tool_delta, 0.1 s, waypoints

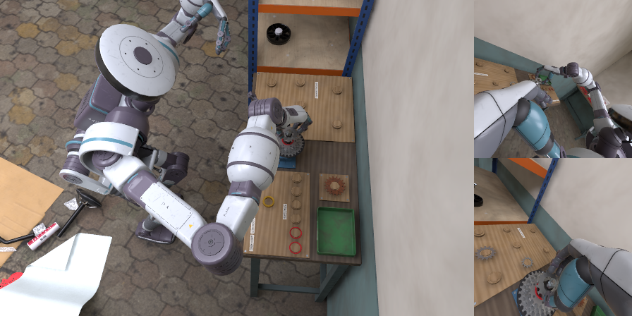R 158 1358 845, 0 100 1, 91 0 43, 44, tips 21 26 153, 34 88 155, 9 92 155. L -149 1190 1128, -52 32 -80, -86 -20 48, 119, tips 21 14 152, 30 -130 154, 6 -130 154. Base. Camera 2341, -2 88 48, 100 2 0

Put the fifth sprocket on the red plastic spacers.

R499500520500500499486t502516497i499493499m500492498 L500500500t500500500i500500500m500500500 B500500500
